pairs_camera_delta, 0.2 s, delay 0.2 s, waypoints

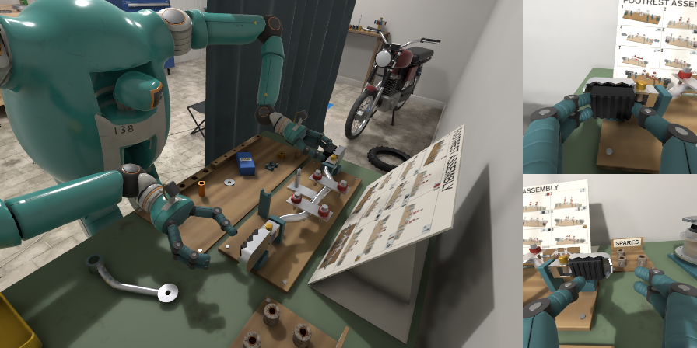R -87 136 550, 82 52 -23, -51 48 -71, 68, tips 0 -43 145, 12 42 146, -12 41 146. L 203 -71 903, 81 54 -24, -52 45 -73, 51, tips 0 37 145, 12 -31 146, -12 -31 146. Base. Camera 1346, 9 -81 -57

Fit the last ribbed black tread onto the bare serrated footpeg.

R: position x=+1 y=+0 z=-1 rotation rx=+0.0 ry=+0.6 rz=+0.4 grip=+1 thumb thumb_x=+0 thumb_y=+0 thumb_z=+0 index index_x=+0 index_y=+0 index_z=+0 middle middle_x=+0 middle_y=+1 middle_z=+0 | L: position x=+6 y=+3 z=-3 grip=-14 thumb thumb_x=+0 thumb_y=-40 thumb_z=-15 index index_x=+0 index_y=+33 index_z=-11 middle middle_x=+0 middle_y=+33 middle_z=-11 | base forward=+0 left=+0 turn_left=+0.0
